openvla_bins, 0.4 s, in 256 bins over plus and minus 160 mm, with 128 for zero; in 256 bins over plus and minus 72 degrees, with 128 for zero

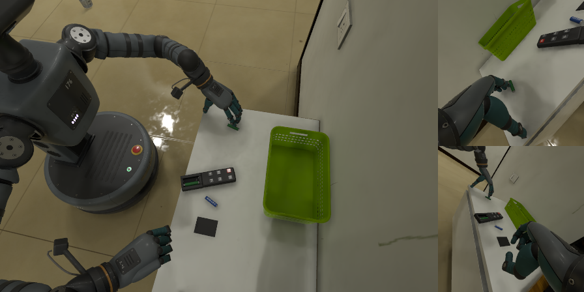R -141 235 583, 29 25 92, 73 -69 -4, 10, tips 18 29 106, 18 65 108, 6 43 74, -10 40 66, -21 39 60. L 4 -102 837, 4 47 88, -88 -40 25, 96, tips 15 12 123, 21 -105 124, 4 -106 126, -12 -107 121, -28 -105 102. Camera 714, -2 -47 -88

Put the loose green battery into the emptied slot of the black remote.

128 128 128 128 128 128 28 128 128 128 128 128 128 128 128 128 128 128 128 128 128 128 125 132 126 128 128 128 255 128 128 128 128 127 127 128 128 128 128 128 128 128 128 128
